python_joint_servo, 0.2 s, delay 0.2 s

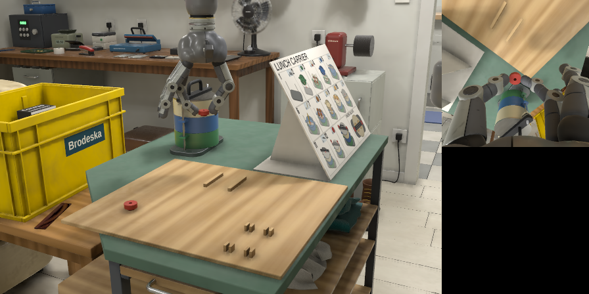R joints 10 44 24 90 -36 58 -32, 664 79 161, 1 1 -100, 79 61 2, 22, tips 0 -24 175, 30 95 176, 0 21 177, -30 97 176. Torso joints 758. Base. Camera 59 1044 415, 48 -83 -30, -87 -50 -2
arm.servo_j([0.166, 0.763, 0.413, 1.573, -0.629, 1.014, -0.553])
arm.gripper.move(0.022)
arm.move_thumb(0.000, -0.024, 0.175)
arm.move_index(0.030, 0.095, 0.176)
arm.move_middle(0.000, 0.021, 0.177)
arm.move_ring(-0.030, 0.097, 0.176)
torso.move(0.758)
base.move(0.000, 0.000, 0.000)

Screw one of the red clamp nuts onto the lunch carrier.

arm.servo_j([0.212, 0.912, 0.426, 1.167, -0.731, 1.322, -1.068])
arm.gripper.move(0.007)
arm.move_thumb(0.000, -0.018, 0.173)
arm.move_middle(0.000, 0.012, 0.174)
